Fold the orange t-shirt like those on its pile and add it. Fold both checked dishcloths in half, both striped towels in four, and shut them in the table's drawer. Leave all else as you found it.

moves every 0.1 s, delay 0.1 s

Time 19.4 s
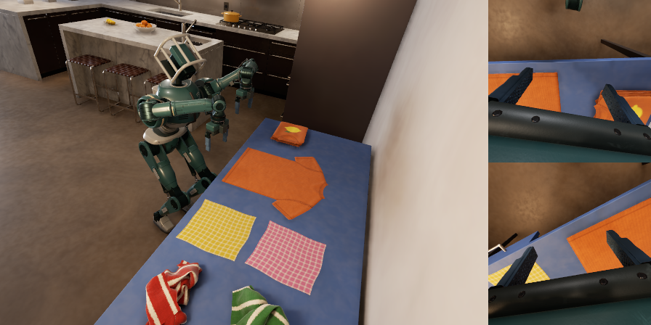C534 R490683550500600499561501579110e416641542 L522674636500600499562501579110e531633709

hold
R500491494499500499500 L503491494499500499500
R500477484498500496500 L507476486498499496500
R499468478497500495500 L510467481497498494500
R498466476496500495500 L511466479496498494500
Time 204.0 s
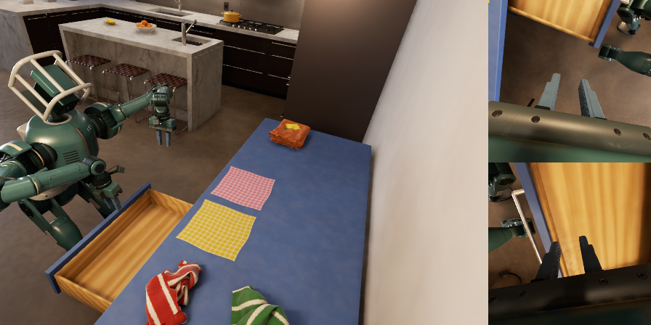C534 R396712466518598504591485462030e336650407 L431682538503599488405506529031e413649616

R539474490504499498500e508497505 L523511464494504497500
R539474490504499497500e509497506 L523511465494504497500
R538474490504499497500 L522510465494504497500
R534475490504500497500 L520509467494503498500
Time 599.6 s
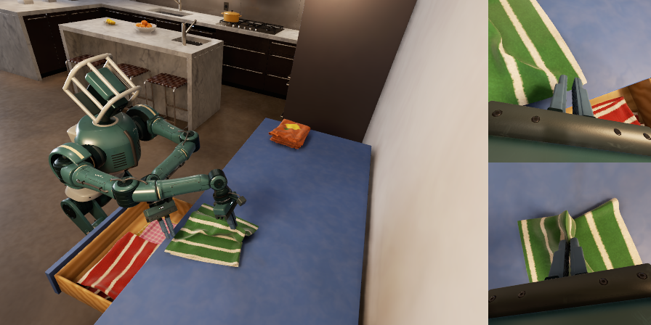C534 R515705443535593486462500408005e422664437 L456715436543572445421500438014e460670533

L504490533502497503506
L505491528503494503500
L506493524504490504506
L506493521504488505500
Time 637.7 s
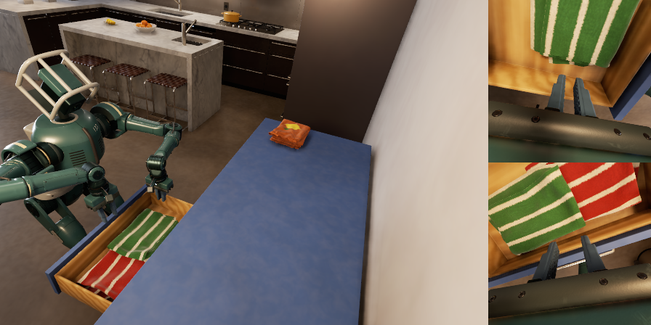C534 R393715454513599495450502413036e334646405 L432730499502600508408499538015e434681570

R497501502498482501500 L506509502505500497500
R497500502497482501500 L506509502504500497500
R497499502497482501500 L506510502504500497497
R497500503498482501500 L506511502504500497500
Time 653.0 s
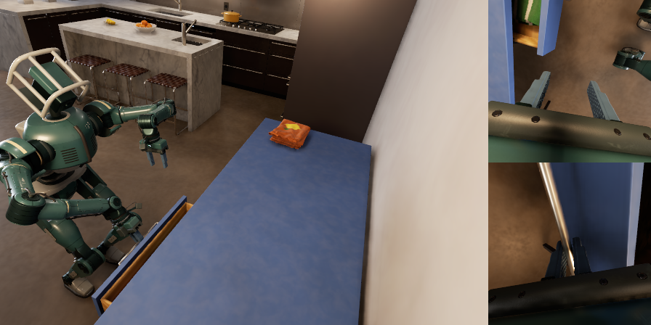C534 R424751452557579476573438470012e352669415 L427695517516599494409517538060e423660593

R527498490497500493500
R525498490497500494500e507502506
R523498491497500494500
R521498492498500495500
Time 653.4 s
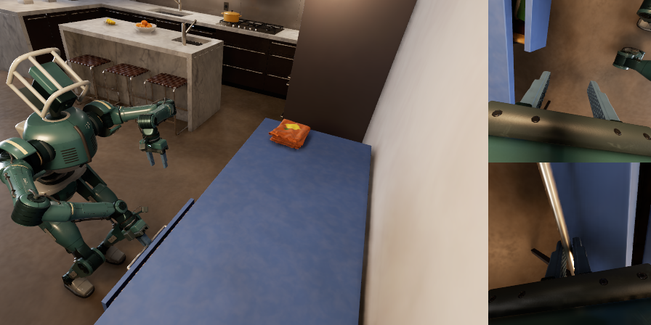C534 R433751449563573474567431472012e354671417 L427695517516599494409517538060e423660593

R518498493498500495500
R515498494
R513498495499500497500
R510499496499500497500
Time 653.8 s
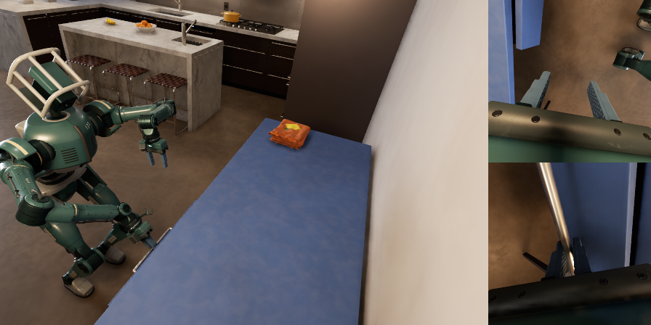C534 R439751446567569472564428474012e355672418 L427695517516599494409517538060e423660593

hold
hold
R506499498
R508499497
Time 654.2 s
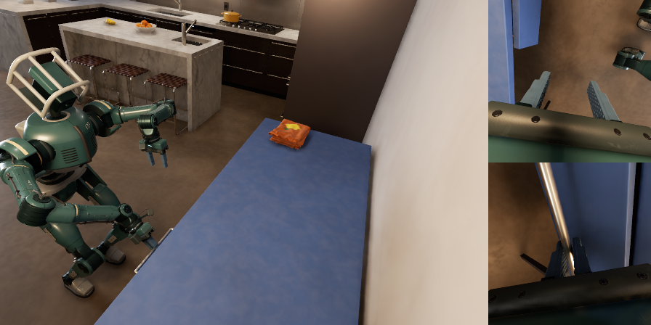C534 R440751445568568472562426474012e356673419 L427695517516599494409517538060e423660593

R510499496
R510499496
R510499496
R509499497
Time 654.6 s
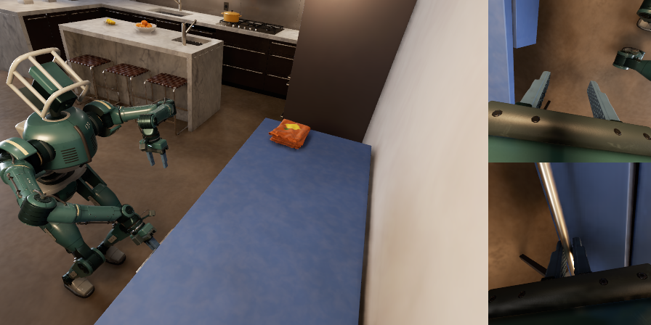C534 R443751445568568472562426474012e356673419 L427695517516599494409517538060e423660593

R507499497
hold
hold
R506499497
R508499497
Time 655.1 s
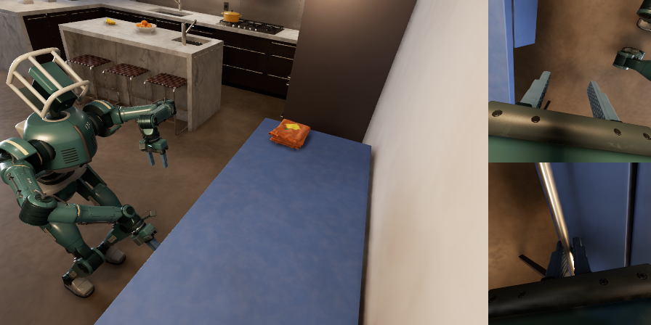C534 R444751444568568472562426474012e357673420 L427695517516599494409517538060e423660593

hold
hold
hold
R506499498
R508499497
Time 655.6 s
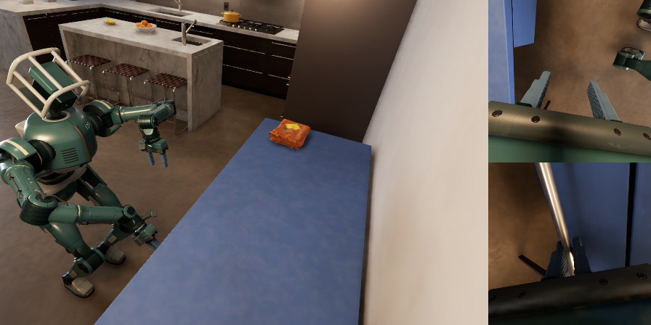C534 R445751444568568472562426474012e357673420 L427695517516599494409517538060e423660593

hold
hold
R504499498
R500499500499500499512
R499499500
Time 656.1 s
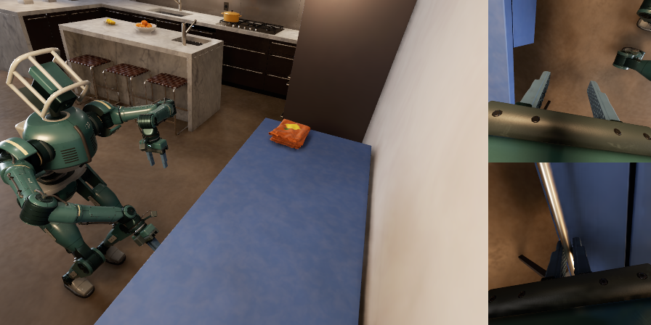C534 R445751444568568472562426474012e357673420 L427695517516599494409517538060e423660593

hold
hold
R499499501
R494494503
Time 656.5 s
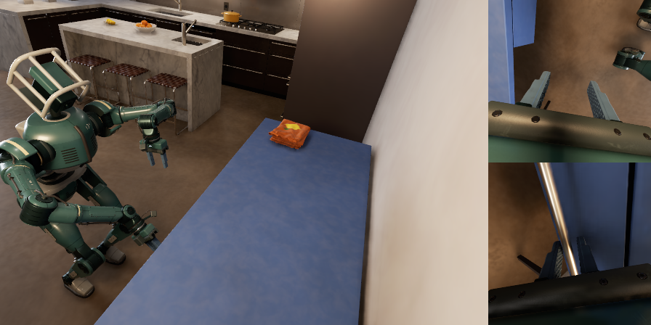C534 R444751444569567471562426475024e357673420 L428695517516599494409517538060e423660593

R489489504e495489496
R488487505
R487488505
R487487505
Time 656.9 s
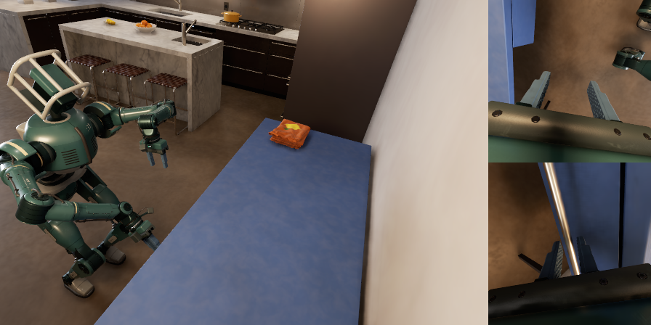C534 R440747446569567471562426475024e355670418 L428695517516599494409517538060e423661593

R488489504
R494493503
R498498501
R500500500
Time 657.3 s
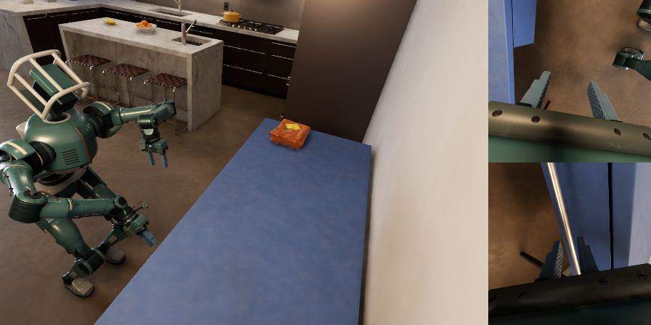C534 R436742447569567471562426475024e353667417 L428695517516599494409517538060e423661593

hold
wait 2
R494494502501499501508 L501500502500500499505
R487487504501499502522e494486496 L502499505499500499513e499496507
R480479505501500503500 L502498508499500498500
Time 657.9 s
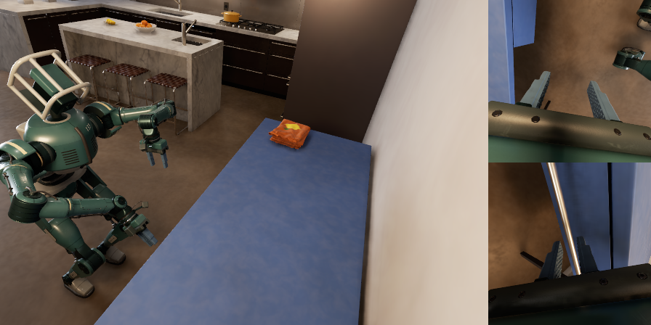C534 R435741448568568472563426475024e352666416 L428695518516598494409517538064e423661593

R476475506502500505528 L503499510499500497508
R474472505502500506500 L504499511499500497500
R474469503502500506525 L504498512499500497509
R475467501503500507500 L504498513499500497500
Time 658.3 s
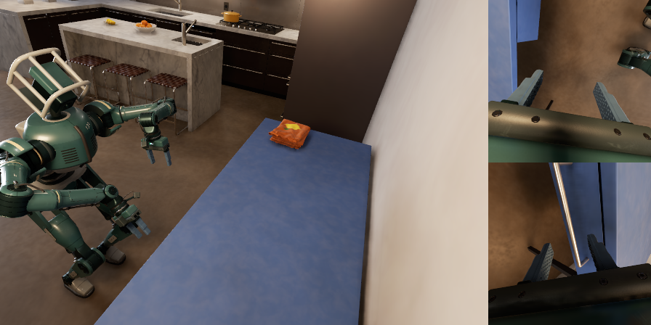C534 R425731450564572474567431473059e346657413 L429695522520598492410521537080e422660599

R476466499504500508522e475474494 L504498512499500497509
R476466497503500509500e475477495 L504497512499500497500
R477466496503500509519e474481495 L504497512499500497508
R478467494503500509500 L504498511499500498500
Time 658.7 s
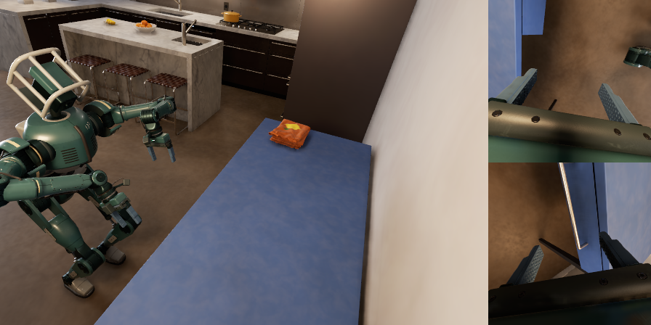C534 R414716450555580477574440470090e334647410 L431694527524596490411526537098e421661605

R480469493503500508511 L504498510499500498504
R485475494503500506500 L503499508499500498500
R490482495502500505500 L502499506
R496490497 L501500503500500499500
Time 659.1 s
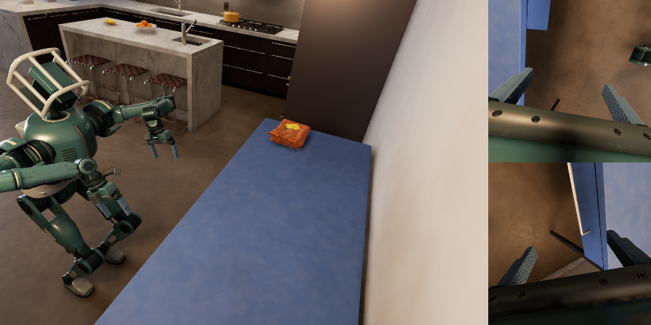C534 R405703448546587482581451467110e324643408 L433693531528595488412530536110e419661610

hold
hold
hold
hold
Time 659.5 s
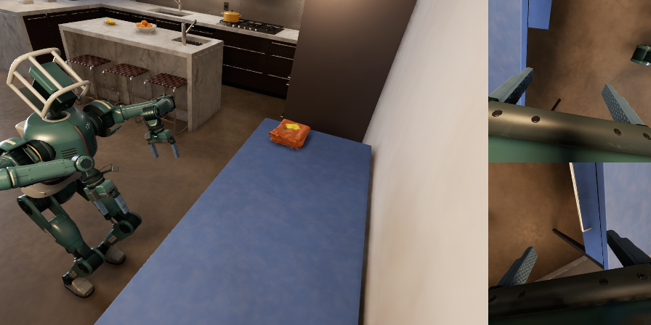C534 R404700447544588482582453467110e322642408 L433693532529595488412531536110e419661611

hold
hold
hold
hold
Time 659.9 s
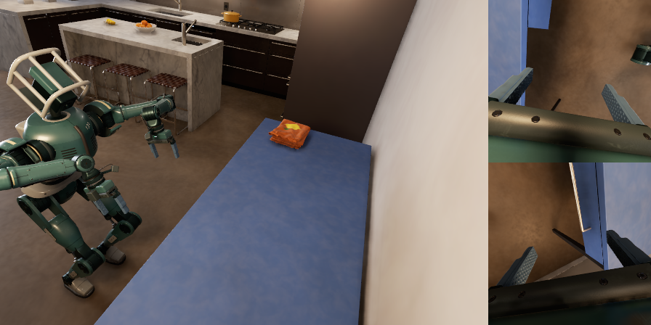C534 R404700447544588482582453467110e322642408 L433693532529595488412531536110e419661611

hold
hold
hold
hold
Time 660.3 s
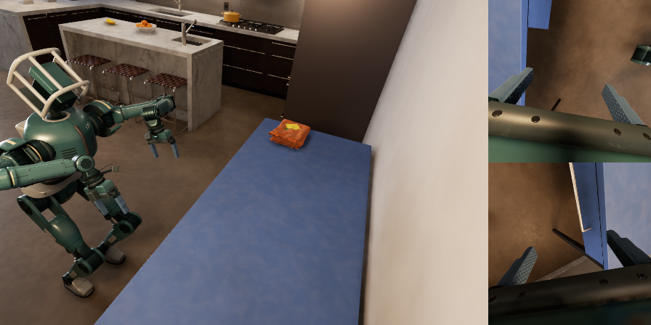C534 R404700447544588482582453467110e322642408 L433693532529595488412531536110e419661611

done
